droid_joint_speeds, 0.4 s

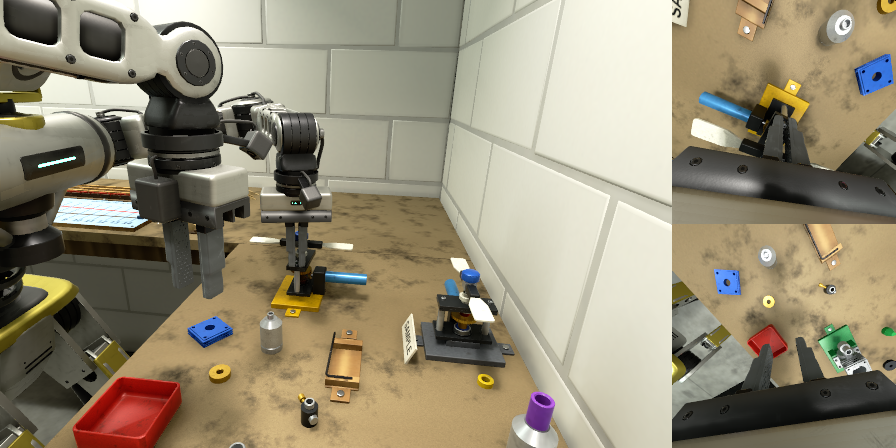R joints 140 42 -127 110 -57 80 -13, 393 -189 1020, 0 0 -100, 91 -41 0, 32. L joints 100 20 -95 88 99 -90 167, 460 53 939, 0 2 -100, -99 -17 0, 5. Torso joints 347. Base. Camera 553 -536 1210, -5 94 -33, 100 6 3

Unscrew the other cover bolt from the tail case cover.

[0.00, 0.00, 0.00, 0.00, 0.00, 0.00, 0.00, 0.71, -0.02, 0.00, -0.01, 0.00, -0.01, 0.01, 0.00, 1.00, 0.000, 0.000, 0.000, 0.000]
